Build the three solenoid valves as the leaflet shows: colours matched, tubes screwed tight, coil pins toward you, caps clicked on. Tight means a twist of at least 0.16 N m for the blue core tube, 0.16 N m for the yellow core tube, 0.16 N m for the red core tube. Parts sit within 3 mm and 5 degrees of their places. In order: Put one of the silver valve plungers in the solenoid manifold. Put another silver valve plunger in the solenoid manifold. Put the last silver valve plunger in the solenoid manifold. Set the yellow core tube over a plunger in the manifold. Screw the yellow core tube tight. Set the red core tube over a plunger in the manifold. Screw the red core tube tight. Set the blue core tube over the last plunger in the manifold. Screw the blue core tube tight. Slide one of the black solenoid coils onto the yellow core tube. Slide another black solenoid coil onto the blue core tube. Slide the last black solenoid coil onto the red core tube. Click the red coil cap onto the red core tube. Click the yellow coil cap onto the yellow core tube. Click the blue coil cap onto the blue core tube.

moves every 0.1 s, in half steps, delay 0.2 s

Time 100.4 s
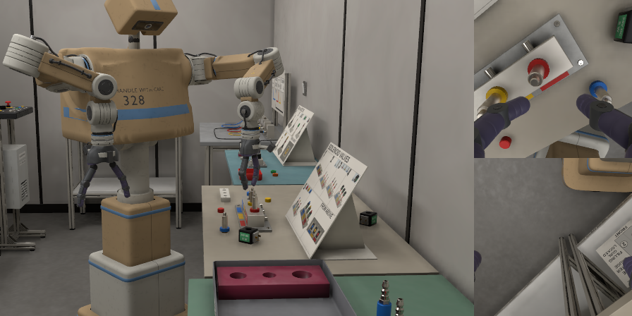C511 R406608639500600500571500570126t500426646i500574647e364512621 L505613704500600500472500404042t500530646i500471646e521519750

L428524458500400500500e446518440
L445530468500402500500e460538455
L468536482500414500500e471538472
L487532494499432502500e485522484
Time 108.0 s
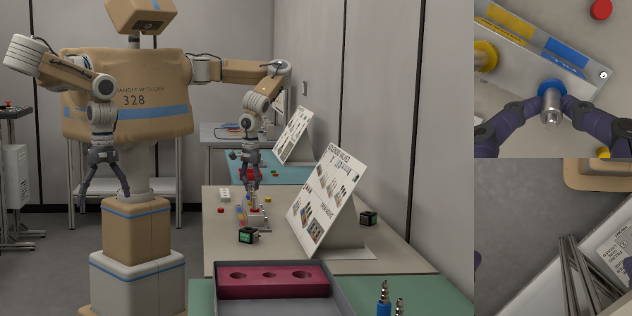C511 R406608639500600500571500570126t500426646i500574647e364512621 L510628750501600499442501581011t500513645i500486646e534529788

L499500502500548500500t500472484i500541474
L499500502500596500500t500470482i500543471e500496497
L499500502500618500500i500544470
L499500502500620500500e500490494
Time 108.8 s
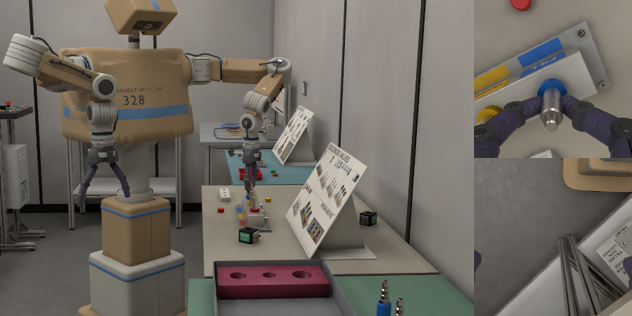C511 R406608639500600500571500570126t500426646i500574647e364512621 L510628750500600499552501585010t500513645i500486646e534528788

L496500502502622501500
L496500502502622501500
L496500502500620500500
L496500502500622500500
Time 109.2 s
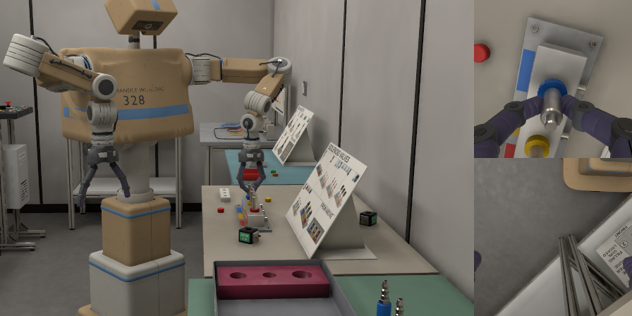C511 R406608639500600500571500570126t500426646i500574647e364512621 L510628750499600500599501516010t500513645i500486646e534527787

L495500503500622500500
Re503500500 L496500505500624500500e500510497
L496500505500620500500
L496500505500620500500
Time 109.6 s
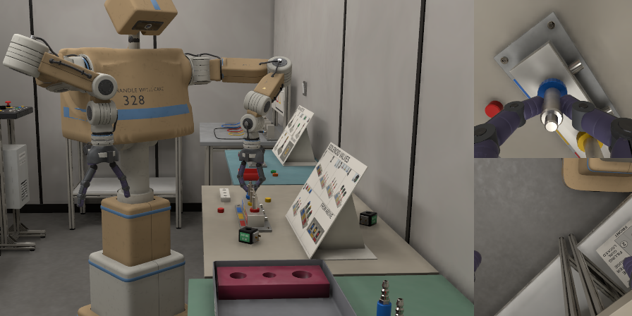C511 R406608639500600500571500570126t500426646i500574647e364512621 L510628750499600501576501435010t500513645i500486646e534527786

L496500505500620500500
L496500505500622500500
L496500505501622498500
L499500504501622498500
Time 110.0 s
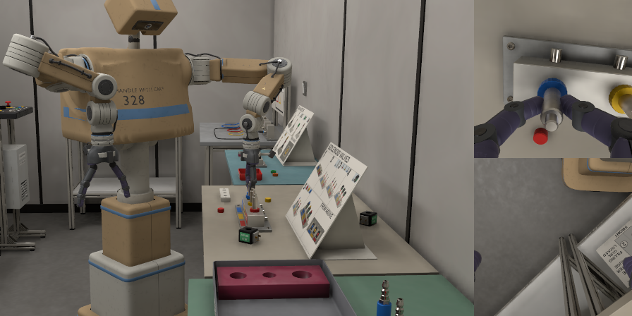C511 R406608639500600500571500570126t500426646i500574647e364512621 L510628750500600501501501400010t500513645i500486646e534527785

L499500504502620501500
L499500504502622501500
L499500504500622500500
L499500504500622500500
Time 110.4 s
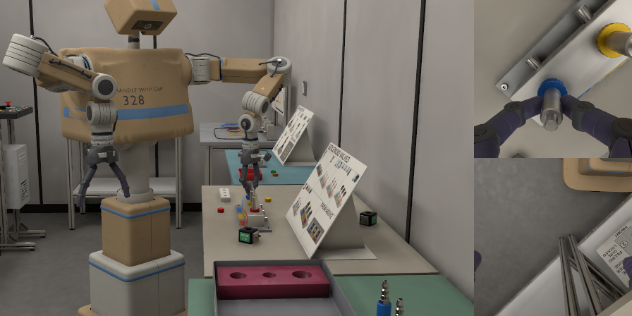C511 R406608639500600500571500570126t500426646i500574647e364512621 L509628750501600501425502434010t500513645i500486646e534527784

L499500504500620500500
L499500504500614500500
L500500503500576500500
hold
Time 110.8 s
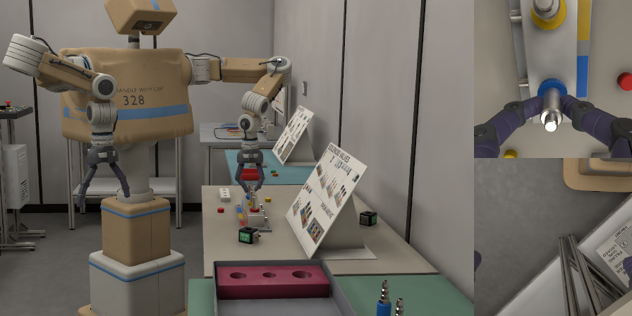C511 R406608639500600500571500570126t500426646i500574647e364512621 L509628750502600500401502512010t500513645i500486646e534526785

hold
hold
L500502503500496500500t500484492i500525488
L500504503500486500500t500499500i500501500
L500502503499450502500t500502500i500498500
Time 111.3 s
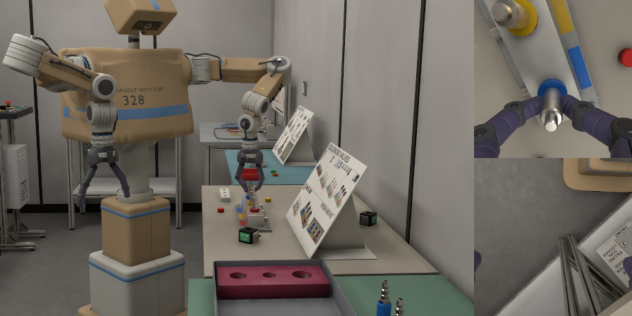C511 R406608639500600500571500570126t500426646i500574647e364512621 L509628750502600500403502525010t500513645i500486646e534526785

L500500503500410503500t500504500i500496500e502500501
L499498502500388503500t500504500i500496500
L499496502500380500500
L497498503500378500500t500502500
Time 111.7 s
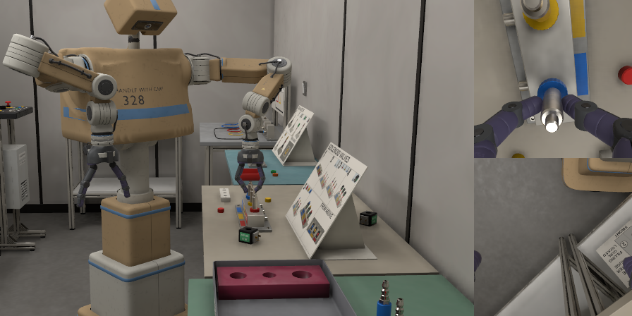C511 R406608639500600500571500570126t500426646i500574647e364512621 L510629750500600500402500480017t500517645i500483646e534527785

L497498503500376500500t500502500
L499498502500378500500t500502500i500499500
L497498500500378500500e500500497
L499496502500376500500t500501500i500499500
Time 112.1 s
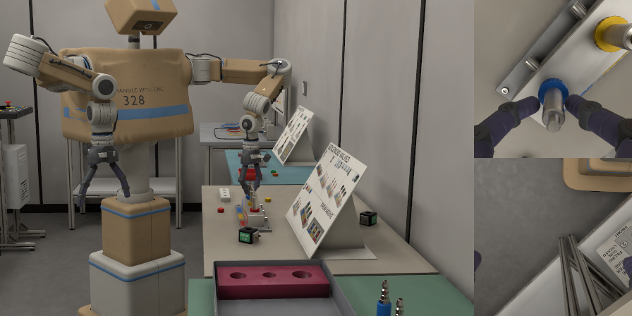C511 R406608639500600500571500570126t500426646i500574647e364512621 L510629750500600500452500412023t500520645i500480646e534529787

L499496502501376498500
L499498502501378498500
L499498502500380500500
L499498502498380499500
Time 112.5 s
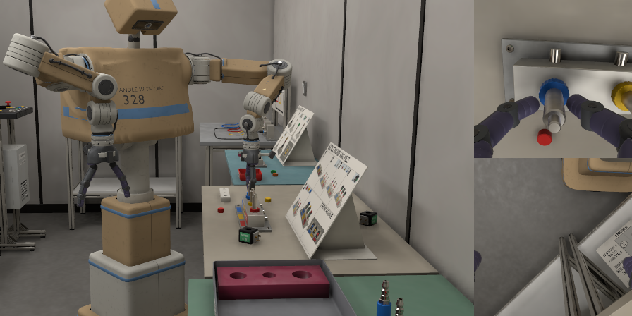C511 R406608639500600500571500570126t500426646i500574647e364512621 L510629750500600501538501408025t500521646i500480646e534530787

L499498502500378500500e498502496
L497498500500376500500
L497496500500378500500
L497498503500378500500
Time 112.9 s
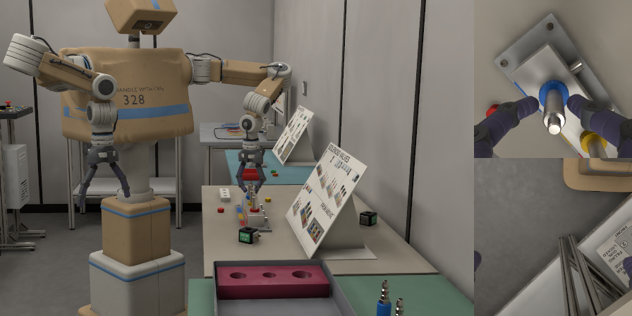C511 R406608639500600500571500570126t500426646i500574647e364512621 L510629750500600500595500470025t500521646i500479646e534531788

L499498502500376500500
L499498502500376500500e500504500
L499498502500376500500
L499498502500378500500
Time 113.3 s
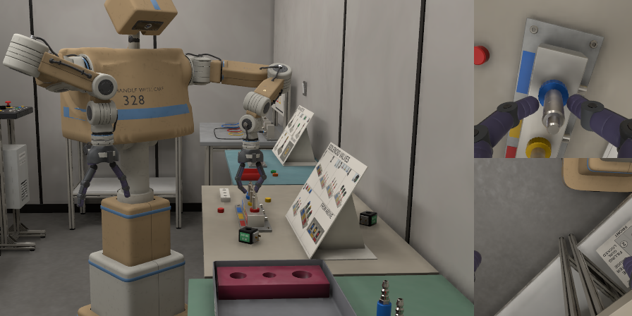C511 R406608639500600500571500570126t500426646i500574647e364512621 L509629750500600500584500555025t500521646i500479646e534533789

L499498502500378500500
L499498502500378500500e500500497
L499498502500376500500
L499496502500378500500
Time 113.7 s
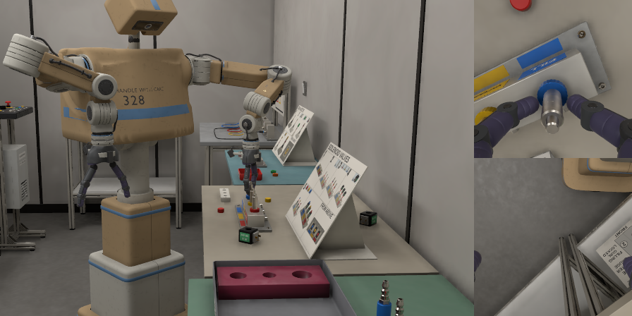C511 R406608639500600500571500570126t500426646i500574647e364512621 L510629750500600500511500599025t500521646i500479646e534534790

L497496503500386500500
L499498502500428500500
L499498502500470500500
hold
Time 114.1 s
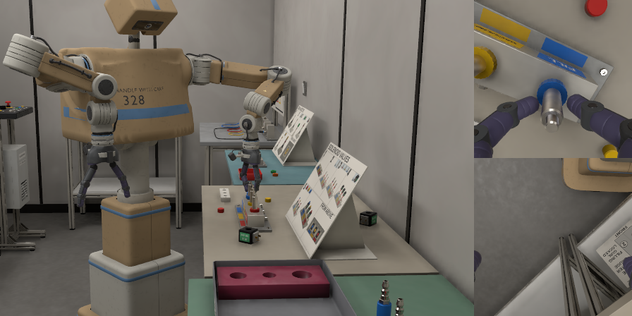C511 R406608639500600500571500570126t500426646i500574647e364512621 L510628750500600500434500576025t500521646i500479646e534535790

hold
L497496500t500496500i500504500
L496492499
Li500504500
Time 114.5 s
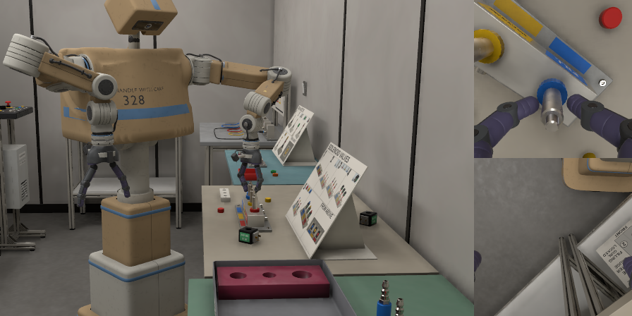C511 R406608639500600500571500570126t500426646i500574647e364512621 L510628750500600500430500572023t500520646i500480646e534535790

Lt500496500i500504500
Li500504500
Lt500496500i500501500
Lt500495498i500508497
L499498502500508500500t500483492i500526487
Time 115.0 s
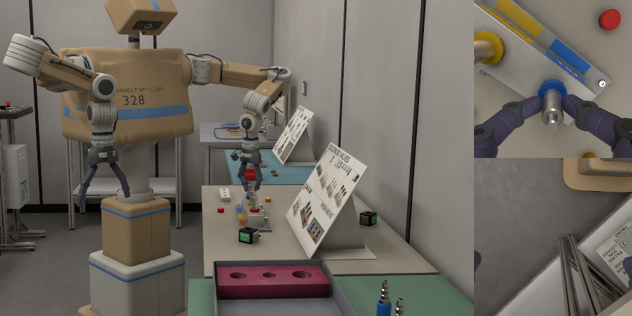C511 R406608639500600500571500570126t500426646i500574647e364512621 L509628750500600500430500572014t500515646i500484647e534535790

L499498502500548500500t500473484i500541474
L499498502498592499500t500470482i500543470e501490496
L499496502498616499500t500470482i500543470
L499496502500622500500
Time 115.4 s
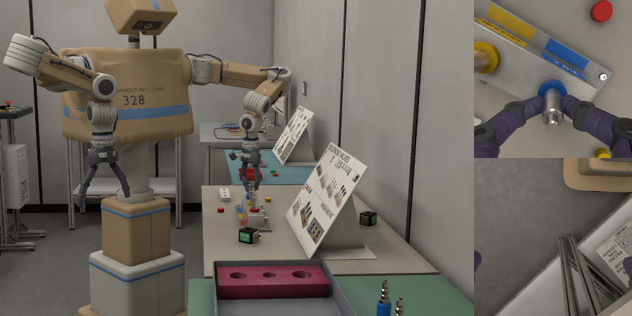C511 R406608639500600500571500570126t500426646i500574647e364512621 L509628750500600500458500591010t500513645i500486645e534534790

L498496499500622500500
L498496499500622500500
L498496499500624500500e499494492
L498496499500622500500
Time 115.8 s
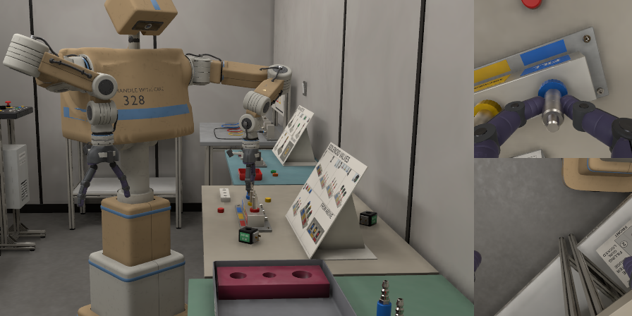C511 R406608639500600500571500570126t500426646i500574647e364512621 L509628750500600500543500590010t500513645i500487645e534534790

L498496499500622500500
L497496497498624499500e501490493
L497496497498622499500
L496496499500620500500
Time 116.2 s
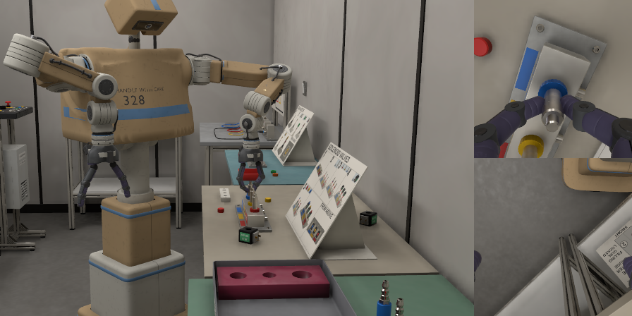C511 R406608639500600500571500570126t500426646i500574647e364512621 L510628750500600500597500524010t500513645i500487645e534532789

L496496499500622500500
L496496499500624500500e499490489
L494496498498626499500
L494496498500624500500
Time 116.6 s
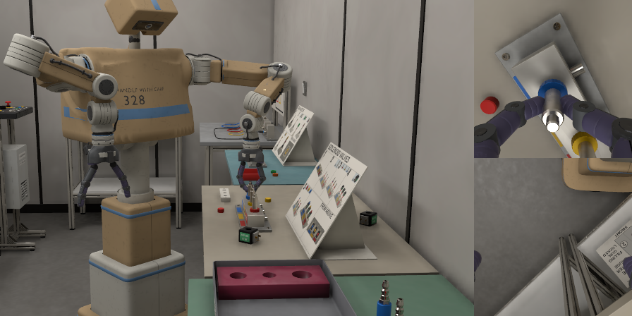C511 R406608639500600500571500570126t500426646i500574647e364512621 L510628750500600500581500442010t500513645i500487645e534531788

L494496500500620500500
L494496500500624500500e501490493
L494496500500622500500
L494496500500624500500
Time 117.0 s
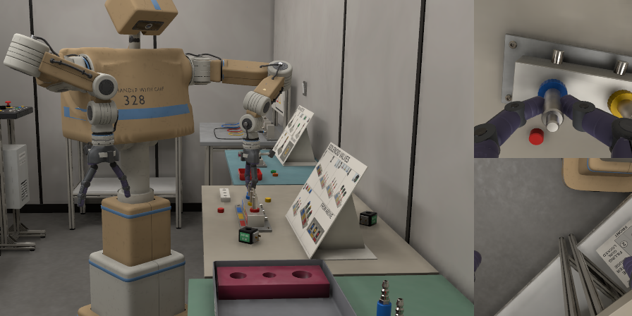C511 R406608639500600500571500570126t500426646i500574647e364512621 L510628750500600500507500400010t500513645i500487645e534530787

L494496500500622500500
L494496500500622500500e499490492
L496496502500624500500
L496496502502620501500
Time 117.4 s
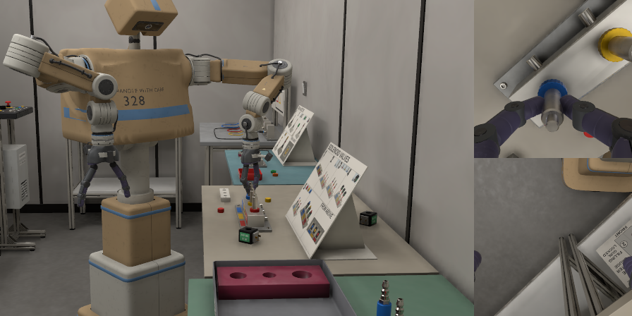C511 R406608639500600500571500570126t500426646i500574647e364512621 L510628749501600500427500432010t500513645i500486646e534528786

L496496502502624501500
L496496502500614500500e502490494
L497496503500572500500
L497496503500530500500
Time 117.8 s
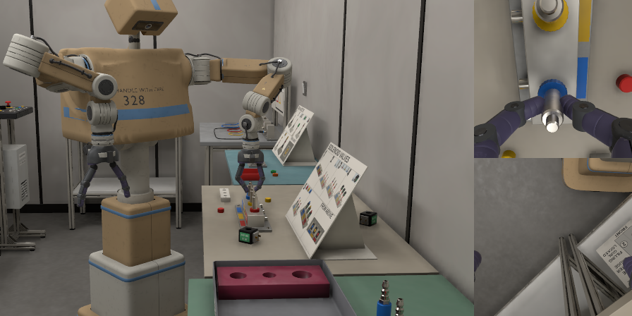C511 R406608639500600500571500570126t500426646i500574647e364512621 L510628749500600500401500510010t500513645i500486646e534527785

hold
hold
L497498503500494500500t500477488i500534480
L497500503500484500500t500492497i500513495
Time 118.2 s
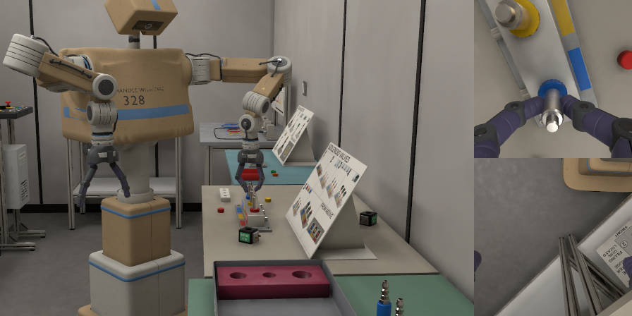C511 R406608639500600500571500570126t500426646i500574647e364512621 L509628749500600500403500523010t500513645i500486646e534526785

L497498503500448500500t500501500i500499500
L497496503500412500500t500503500i500497500
L499496502500388500500t500505500i500496500e502504501
L499498502500380500500
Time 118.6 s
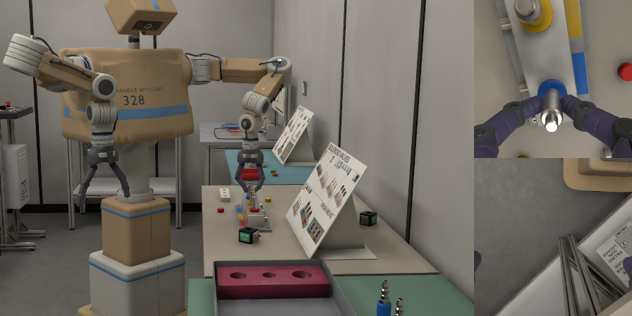C511 R406608639500600500571500570126t500426646i500574647e364512621 L509628750500600500401500489015t500515645i500483646e534527785

L499498502500378500500t500502500
L499498502498378499500t500501500i500499500e502504504
L499498502498376499500t500502500i500498500
L499498502500378500500t500502501
